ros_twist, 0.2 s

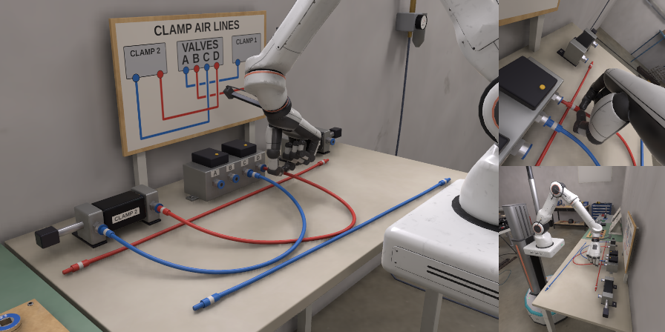R 592 -69 35, 3 9 -100, 5 -100 -9, 0, tips 25 55 155, 26 75 157, 9 64 88, -14 62 79, -31 60 72. Base. Camera -125 802 473, 65 -68 -34, -72 -69 -1

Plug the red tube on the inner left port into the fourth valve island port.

twist: {linear: {x: 0.012, y: 0.000, z: 0.000}, angular: {x: 0.00, y: 0.00, z: 0.00}}
gripper: {position: 0.000}
thumb: {thumb_x: 0.000, thumb_y: 0.000, thumb_z: 0.000}
index: {index_x: 0.000, index_y: 0.000, index_z: 0.000}
middle: {middle_x: 0.000, middle_y: 0.000, middle_z: 0.000}
ring: {ring_x: 0.000, ring_y: 0.000, ring_z: 0.000}
little: {little_x: 0.000, little_y: 0.000, little_z: 0.000}
cmd_vel: {linear: {x: 0.000, y: 0.000}, angular: {z: 0.00}}
